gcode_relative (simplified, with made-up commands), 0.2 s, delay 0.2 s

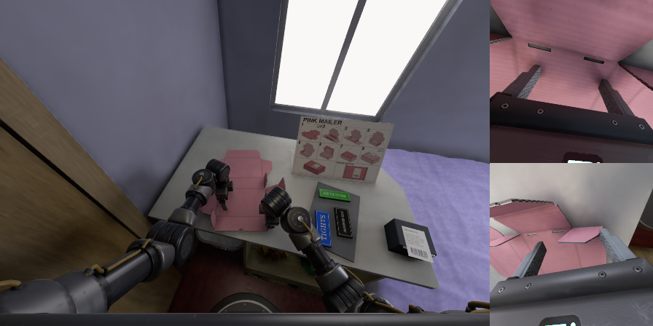R 470 -99 68, 28 -1 -96, -96 1 -28, 92. L 578 88 15, 0 -8 -100, 100 -1 0, 99. Base. Head 0 49. Camera 122 -1 781, 66 0 -75, 0 -100 0

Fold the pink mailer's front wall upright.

T1 G91 G1 X24.2 Y0.0 Z6.8 A0.0 B0.0 C0.0 S90.7
T2 G91 G1 X0.0 Y0.0 Z0.0 A0.0 B0.0 C0.0 S99.7
